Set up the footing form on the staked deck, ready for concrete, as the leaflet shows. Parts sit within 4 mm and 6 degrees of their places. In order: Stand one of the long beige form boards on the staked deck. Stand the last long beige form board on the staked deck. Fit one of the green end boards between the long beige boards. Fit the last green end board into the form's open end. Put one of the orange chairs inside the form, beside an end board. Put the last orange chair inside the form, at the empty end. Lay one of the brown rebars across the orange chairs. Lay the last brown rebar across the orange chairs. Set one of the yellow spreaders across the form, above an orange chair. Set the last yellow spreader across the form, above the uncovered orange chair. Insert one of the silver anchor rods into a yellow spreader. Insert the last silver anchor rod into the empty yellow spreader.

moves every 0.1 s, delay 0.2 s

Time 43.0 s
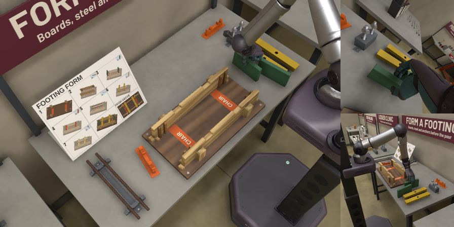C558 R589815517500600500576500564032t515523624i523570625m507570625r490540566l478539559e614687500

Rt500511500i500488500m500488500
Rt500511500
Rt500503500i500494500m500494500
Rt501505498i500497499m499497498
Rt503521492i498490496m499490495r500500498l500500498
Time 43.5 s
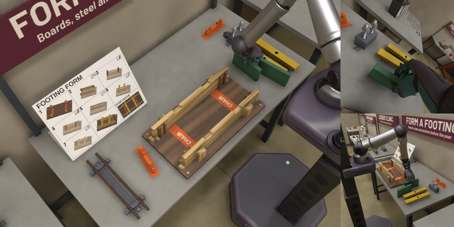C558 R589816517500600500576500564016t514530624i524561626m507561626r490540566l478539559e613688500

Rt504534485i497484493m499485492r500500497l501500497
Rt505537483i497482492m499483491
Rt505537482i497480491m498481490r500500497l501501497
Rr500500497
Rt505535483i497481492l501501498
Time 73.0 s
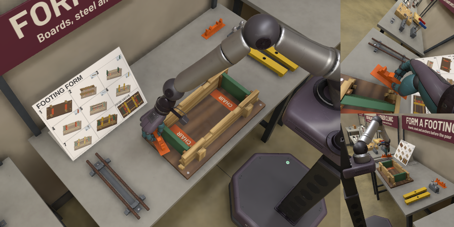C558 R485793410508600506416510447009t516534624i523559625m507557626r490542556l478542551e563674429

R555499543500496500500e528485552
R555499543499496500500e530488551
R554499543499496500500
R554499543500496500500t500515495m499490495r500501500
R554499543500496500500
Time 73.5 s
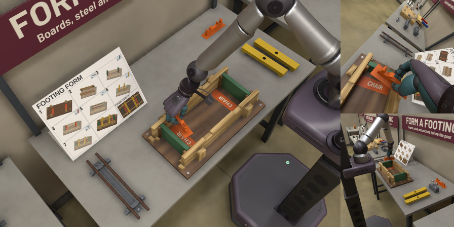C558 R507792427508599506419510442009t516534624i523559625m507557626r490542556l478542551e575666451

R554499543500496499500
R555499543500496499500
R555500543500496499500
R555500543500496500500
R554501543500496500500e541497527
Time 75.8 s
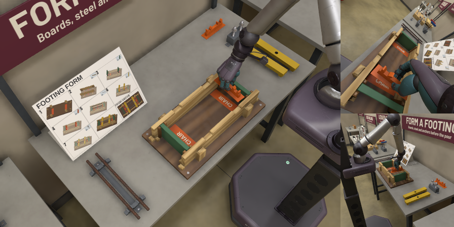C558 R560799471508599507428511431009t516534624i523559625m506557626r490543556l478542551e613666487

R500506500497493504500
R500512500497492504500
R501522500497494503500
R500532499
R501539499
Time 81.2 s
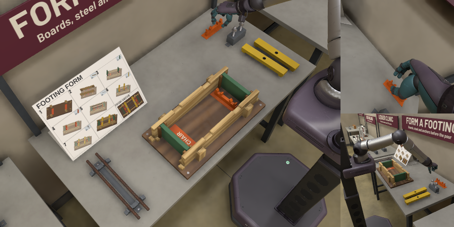C558 R556798565480597511414477546030t515524624i523569625m506570626r490540566l478539560e640693505

R498536548503521503500
R499542535503516502500
R500540521502510501500
R501528509502505501500
hold
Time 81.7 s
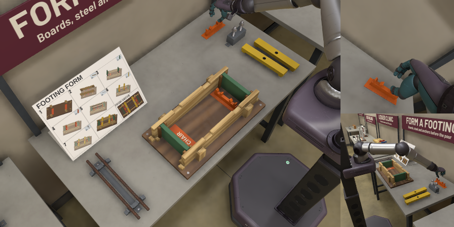C558 R555810585480596520432472568030t515524624i523569625m506570626r490540566l478539560e639714509

hold
hold
hold
hold
hold
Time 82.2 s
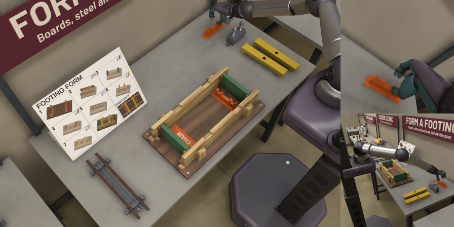C558 R556815587480596522434471569030t515524624i523569625m506570626r490540566l478539560e641724509

R499499498
R499499497
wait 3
R500507500
R500516500
R500525500
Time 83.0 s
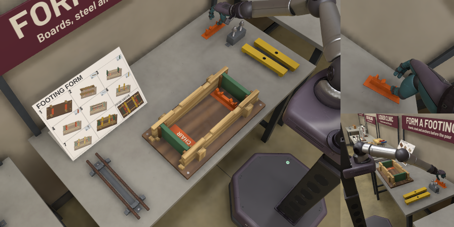C558 R555815587480596522434471569030t515524624i523569625m506570626r490540566l478539560e641725509

R500528500500500500500
R500527499
R500523499
R500515499
R501507499
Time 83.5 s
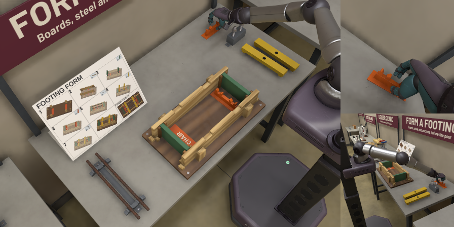C558 R555825587480596521434471569030t515524624i523569625m506570626r490540566l478539560e638732508

hold
Rt500505500i500495500m500494500
hold
Rt500505500i500495500m500494500
Rt500504500i500495500m500494500
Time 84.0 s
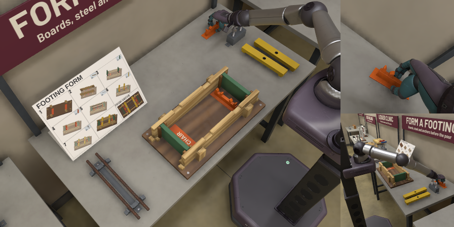C558 R555828587480596521434471569026t515526624i524567626m506567626r490540566l478539560e637736508

Rt500504500i500495500m500494500
Rt500504500i500494500m500494500
Rt500504500i500495500
Rt500503499i500498499m500498498
Rt501510497i499496498m500495497r500500498l501501498
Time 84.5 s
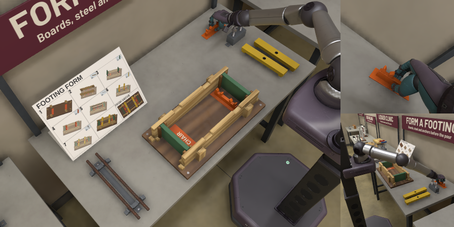C558 R555828587480596521434471569013t515531625i524559626m506559626r490540566l478539560e637736507

Rt502516494i499494497m500493496r500500497
Rt502517494i499493497m499492496l501500497
Ri499492497m499491496r500500497l501500497
Rr500500497
Rr500500497l500500498
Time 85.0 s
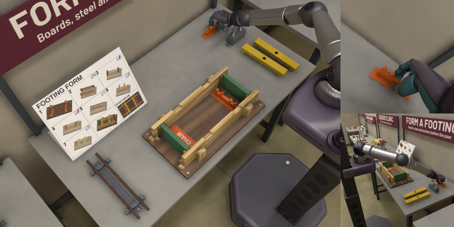C558 R555828587480596521434471569010t515534624i524558625m506558625r490540563l479539557e637736508

Rt501516495r500500497l500500498
hold
Rm500492497r500501497l500501498
R500492499
R500480499
R501464499r500501499l500501498
R501448499
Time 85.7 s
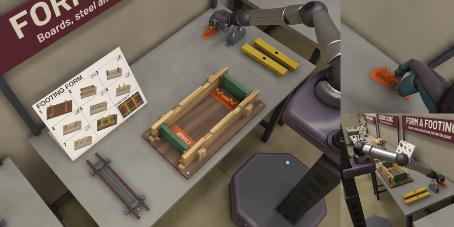C558 R555827587480596521434471569010t515533624i524558625m507558625r490541557l479540553e637736508

R500437496500499500500
R499432493500498500500i498493498r499501499l500501500
R497438481499495500500
R492450464499491500500
R488466448499486500500
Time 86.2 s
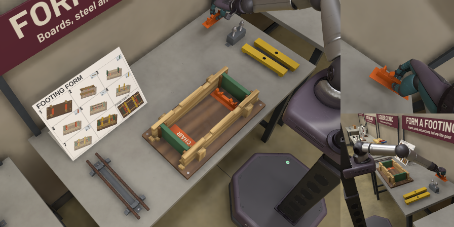C558 R555805586479595522433470568010t515533624i524558625m507558625r490542556l478542551e640717509

R485480438500483500500e526485496
R484490433500481500500
R483496431500481500500
R482498430500481500500
R482499431500481500500
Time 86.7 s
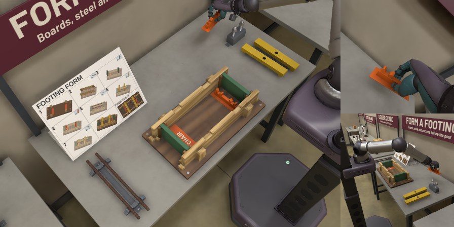C558 R549794565476596516421471554010t515533624i523558625m507557625r490542556l478542551e648704507

R482499431500481500500
R482499431500480500500
R482499431499480500500
R482499431499480500500
R483500431499481500500
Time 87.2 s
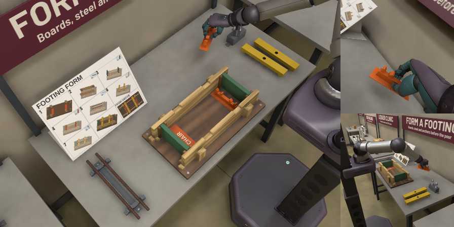C558 R542794536473596510409471530010t515533624i523558625m507557625r490542556l478542551e653703507

R483499431500481500500
R483499431500481500500
R482499432500481500500
R482499432500481500500
R482499432500481500500
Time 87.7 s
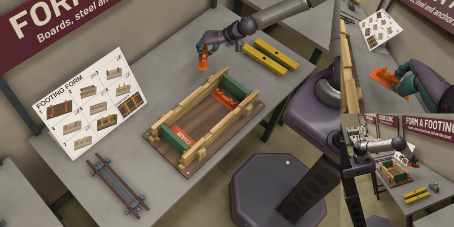C558 R534794508471596502404471505010t515533624i523558625m507557625r490542556l478542551e648702507

R483499431500481500500
R483499431499481500500
R483500431499481500500
R482500431499481500500
R482499432500481500500
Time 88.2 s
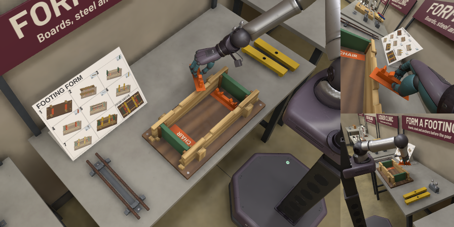C558 R526794480472596494407471479010t515533624i523558625m507557625r490542556l478542551e637700507

R482499432500481501500
R483499432500481501500e451494488
R483500431500481500500e447494484
R483502432500481500500e444494480
R482504433500481500500
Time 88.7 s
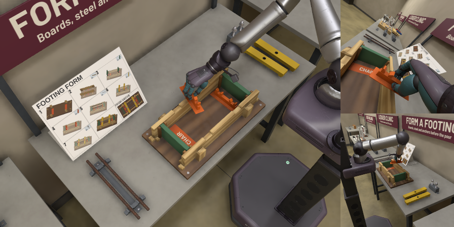C558 R519794452474596486416471455010t515533624i523558625m507557625r490542556l478542551e619700505

R485508440500483500500
R488512451500486500500
R493513467500491500500
R497508482
hold
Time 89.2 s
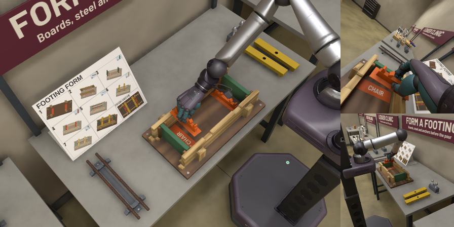C558 R512797427479596481429472436010t515533624i523558625m507557625r490542556l478542551e597699496

R501500498
hold
hold
hold
hold
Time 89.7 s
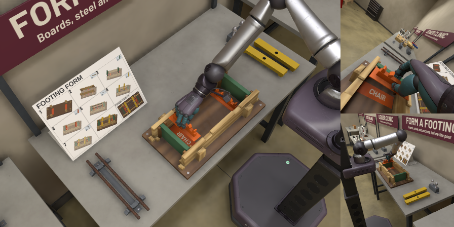C558 R511799424479596480430471434010t515533624i523558625m507557625r490542556l478542551e594701495

R503499502
hold
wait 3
R501500499501499499500
R500503498503498498500
R499509498504498496500
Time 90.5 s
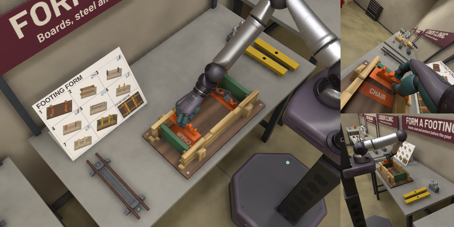C558 R511799425479596480430471434010t515533624i523558625m507557625r490542556l478542551e594701495

R499517498505498496500t501517494i499494498m499493497r500501500
R499526499
R501533499
R501537500
R502538500
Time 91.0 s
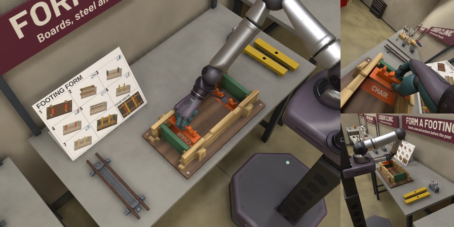C558 R511804424484597484431478431010t515533624i523558625m506558625r490543556l478542551e588699491

R501533500
R502528500
R502522500
R502519500
R501512500
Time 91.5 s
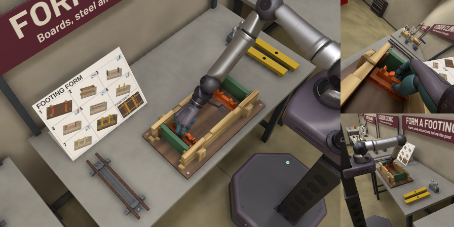C558 R511819424484598485431478431010t515533624i523558625m506558625r490543556l478542551e587713492

R501506500
hold
hold
Rt501513496i500495498m499495498
Rt500504499i500498500m500498500
Rt500499500i500501500m500501500
